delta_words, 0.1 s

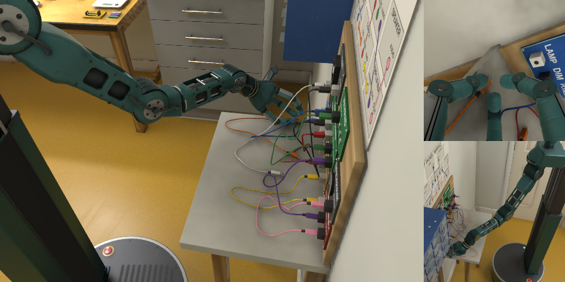R 204 713 837, 82 53 -22, 2 -42 -91, 19, tips 0 -18 153, 15 9 152, -15 9 152. Camera 746, -4 69 72, 100 6 0

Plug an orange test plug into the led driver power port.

R down 10 tipaway 0 open 2t500499500i501500500m499500500
